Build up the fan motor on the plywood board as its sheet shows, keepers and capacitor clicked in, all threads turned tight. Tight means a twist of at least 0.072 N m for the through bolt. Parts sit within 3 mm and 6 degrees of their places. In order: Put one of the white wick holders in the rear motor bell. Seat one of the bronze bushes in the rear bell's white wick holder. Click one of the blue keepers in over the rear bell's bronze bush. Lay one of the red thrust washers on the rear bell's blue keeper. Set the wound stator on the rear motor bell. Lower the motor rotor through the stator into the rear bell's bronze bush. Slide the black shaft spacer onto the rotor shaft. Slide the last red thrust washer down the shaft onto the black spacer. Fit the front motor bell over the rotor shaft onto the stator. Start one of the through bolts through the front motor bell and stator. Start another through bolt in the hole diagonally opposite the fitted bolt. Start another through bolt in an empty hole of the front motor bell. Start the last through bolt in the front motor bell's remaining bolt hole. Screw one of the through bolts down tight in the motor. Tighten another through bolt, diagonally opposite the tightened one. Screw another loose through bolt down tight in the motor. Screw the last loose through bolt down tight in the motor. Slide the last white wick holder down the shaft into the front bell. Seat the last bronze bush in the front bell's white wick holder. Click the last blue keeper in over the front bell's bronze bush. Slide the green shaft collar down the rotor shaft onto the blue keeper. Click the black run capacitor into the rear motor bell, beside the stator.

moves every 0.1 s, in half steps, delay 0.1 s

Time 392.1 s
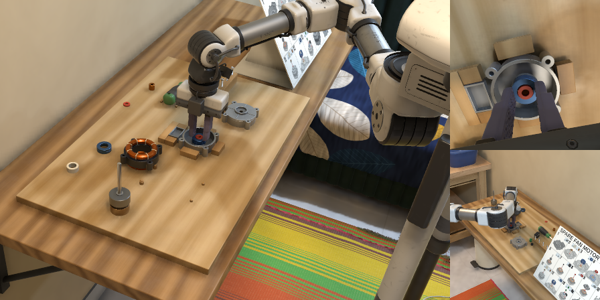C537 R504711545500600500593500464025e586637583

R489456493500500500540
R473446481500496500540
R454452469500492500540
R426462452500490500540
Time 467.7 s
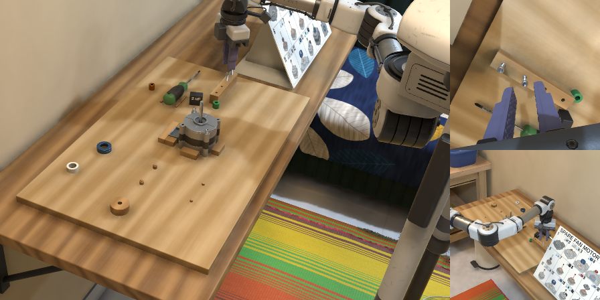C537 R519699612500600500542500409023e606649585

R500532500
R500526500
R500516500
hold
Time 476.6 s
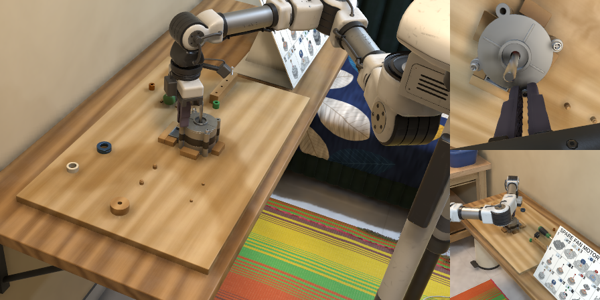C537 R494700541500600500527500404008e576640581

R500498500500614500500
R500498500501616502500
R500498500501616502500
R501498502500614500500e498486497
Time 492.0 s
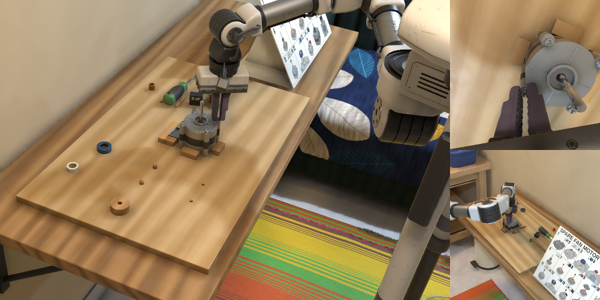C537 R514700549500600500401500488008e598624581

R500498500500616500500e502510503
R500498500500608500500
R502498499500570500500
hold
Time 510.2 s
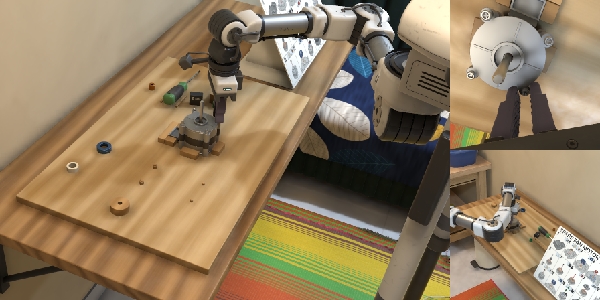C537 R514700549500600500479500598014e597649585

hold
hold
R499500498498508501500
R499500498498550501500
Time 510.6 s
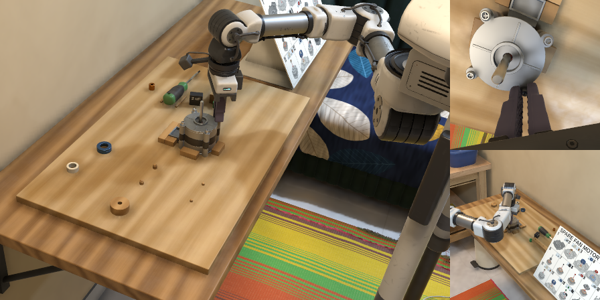C537 R514700550500600501480499598008e597649585

R499500498500594500500
R500500500500618500500
R500500500500622500500
R500500500501622502500
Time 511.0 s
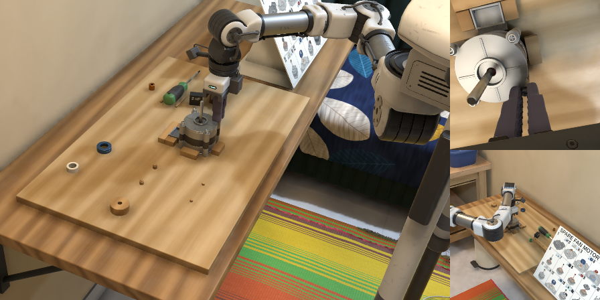C537 R514700549500600500545500589008e597647585

R499500498501622502500
R499500498501622502500
R499500498500622500500
R500500500500622500500e502492499
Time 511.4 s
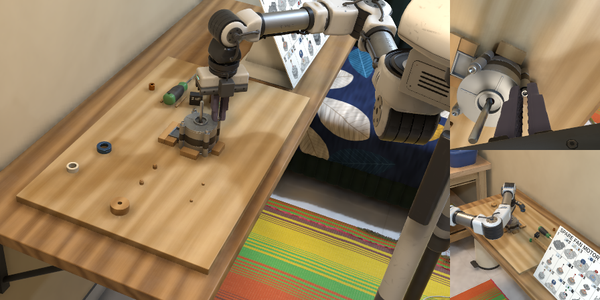C537 R514700549500600501598500521008e598644585

R500500500501622502500
R500500500501622502500
R500500500501622502500
R500500500501622502500
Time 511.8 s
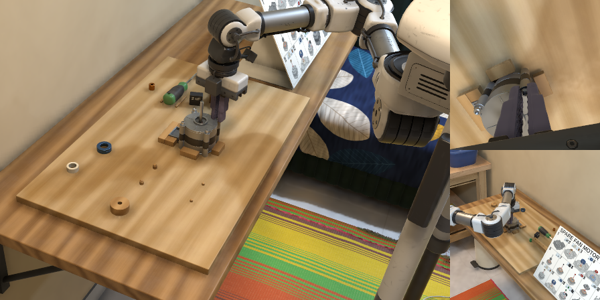C537 R514700549500600500578500437008e598642585

R500500500501622502500e502490499
R500500500501622502500
R500500500500622500500
R500500500500622500500
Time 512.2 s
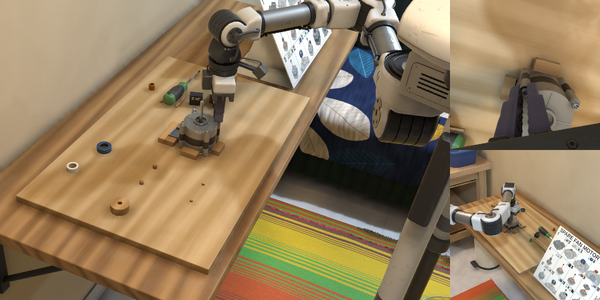C537 R514700549500600500500500400008e598639584

R500498500500624500500
R500498500501624502500
R500498500501622502500
R500498500500622500500
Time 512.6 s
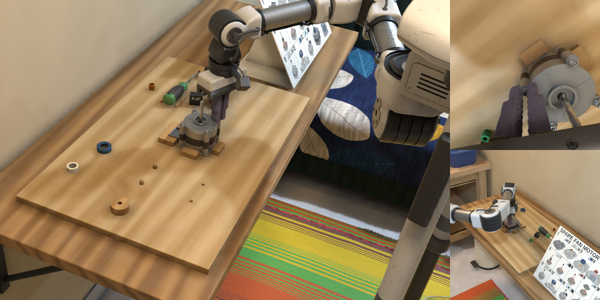C537 R514700549500600500422500437008e598634584

R500498500500622500500e500480496
R500498500500622500500
R500498500500622500500
R499498498500622500500
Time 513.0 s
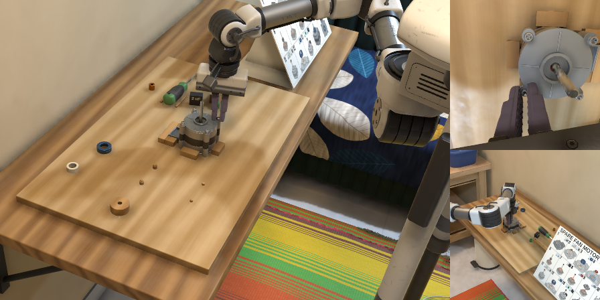C537 R514700549500600500402500521008e598629583

R500498500500614500500
R500498500500574500500e500486496
hold
hold
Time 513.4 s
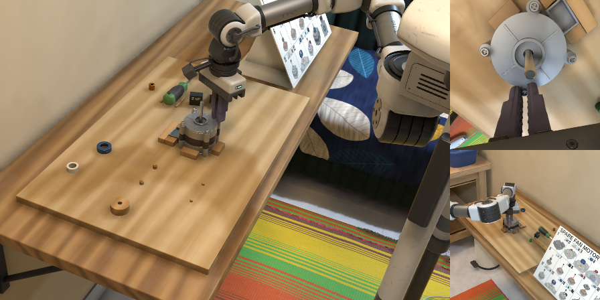C537 R514700549500600500436500577008e598624581

hold
hold
hold
R499496498
hold
hold
R500496500500500500510
R500496500500500500506
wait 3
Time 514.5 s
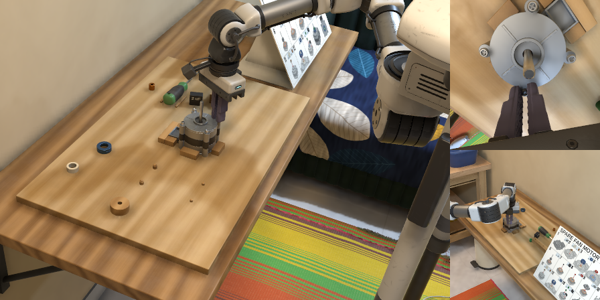C537 R514700549500600500435500576009e598624581

hold
R500502500500474500500
R502502499500426500500
R502500499500392500500
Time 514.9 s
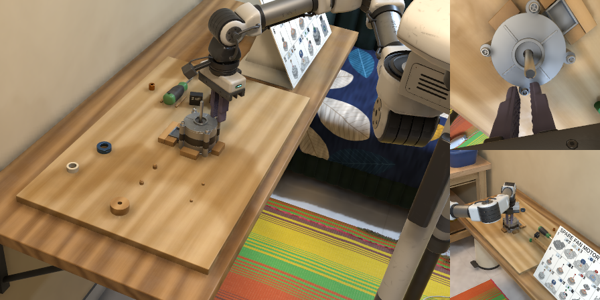C537 R514700549500600500430500572014e598625581

R500500500500380500500
R500500500500378500500
R500500500500378500500e500530507
R500500500500378500500
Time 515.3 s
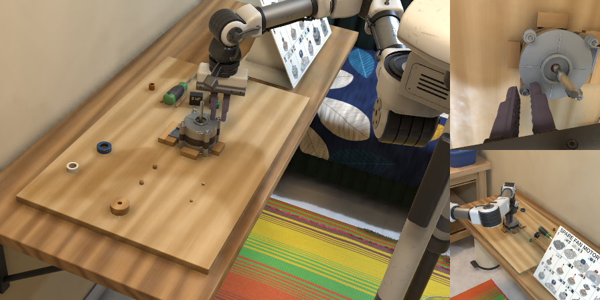C537 R514700549500600500400500497014e598629583

R500500500500378500500
R500500500500378500500
R500500500500378500500
R500500500500378500500
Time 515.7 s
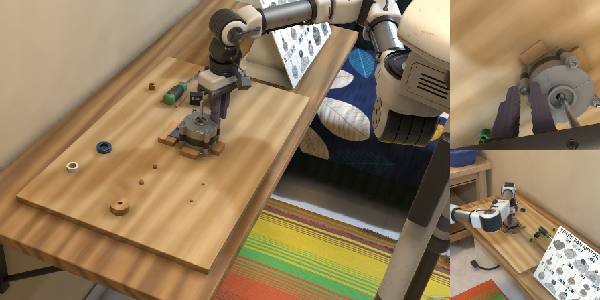C537 R514700549500600500439500421014e599635584

R500500500502378499500e498524504
R500500500502376499500
R500502500499376498500
R500500500499378498500
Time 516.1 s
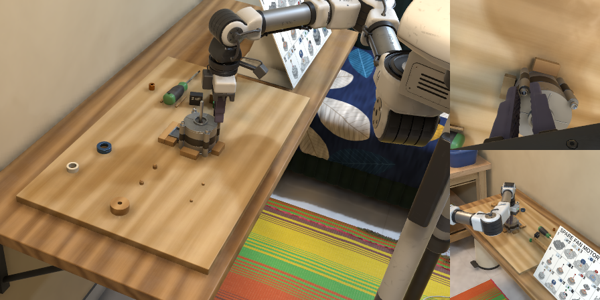C537 R514700549500600501524501403014e598639584

R500500500500378500500
R500500500500378500500
R500500500500378500500
R500500500499378498500
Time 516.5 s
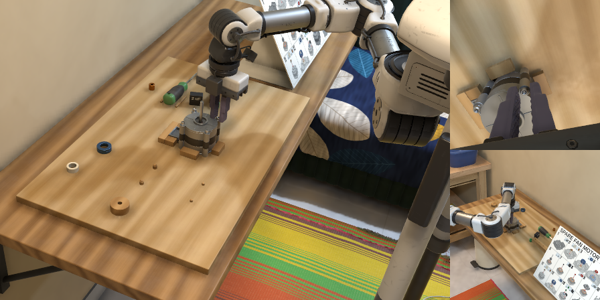C537 R514700549500600500591500458014e598642585

R500500500499378498500e497522502
R500500500500378500500
R500500500500378500500
R500500500500378500500
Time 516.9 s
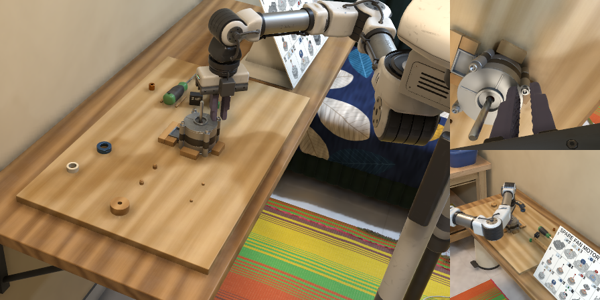C537 R514700549500600500590500544014e598646585

R500500500499378498500
R500502500500378500500
R500500500500376500500
R500500500500404500486
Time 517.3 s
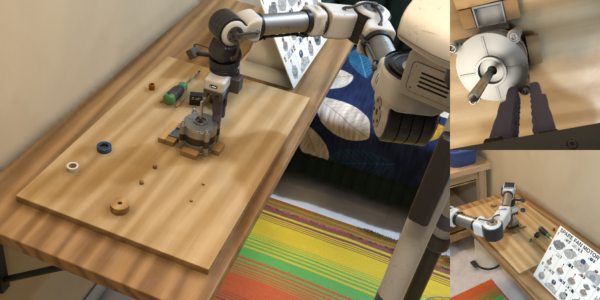C537 R514700549500600500523500597014e598648585

R500500500500452500500e497506499
hold
hold
hold
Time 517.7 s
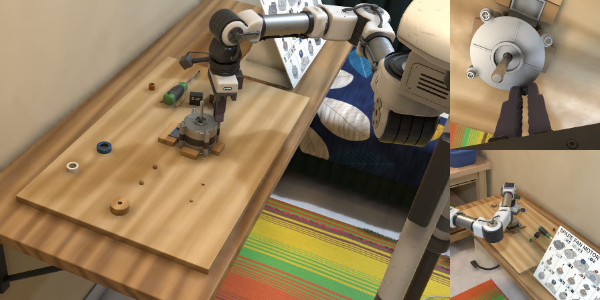C537 R514700550500600500479500598008e598649585

hold
R499500498500526500500
R499500498500574500500
R499500498500608500500
R499500498500620500500e500492500
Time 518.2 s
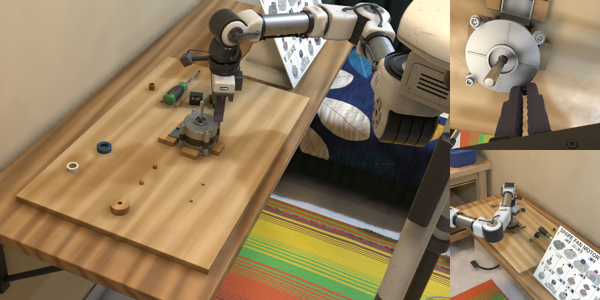C537 R514700550500600500503500600008e598648585

R499500498500622500500
R499500498500624500500
R499500498500622500500
R500500500501622502500e502490499
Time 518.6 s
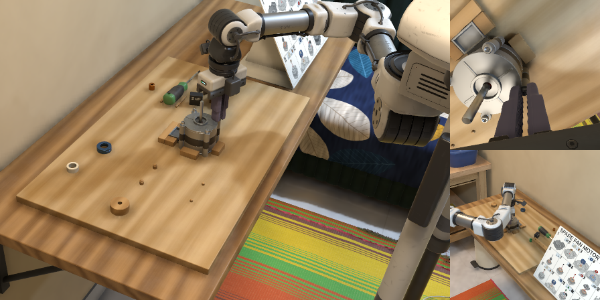C537 R514700549500600500579500561008e598646585

R500498500501622502500
R500498500500622500500
R500498500500622500500
R500498500501622502500e502490499
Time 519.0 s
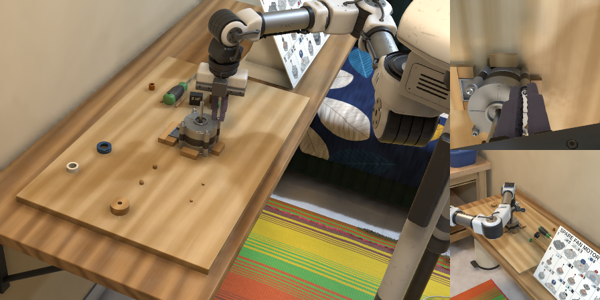C537 R514700549500600500597500477008e598643585

R500498500501624502500
R500498500501624502500
R502498499500622500500
R502498499500622500500
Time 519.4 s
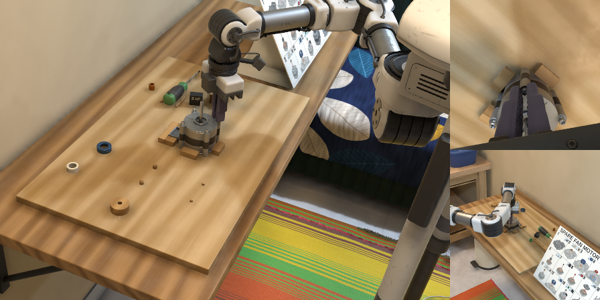C537 R514700549500600500543500410008e598640585

R502498499500622500500
R502498499500622500500
R502498499500622500500e501484497
R502498499500622500500
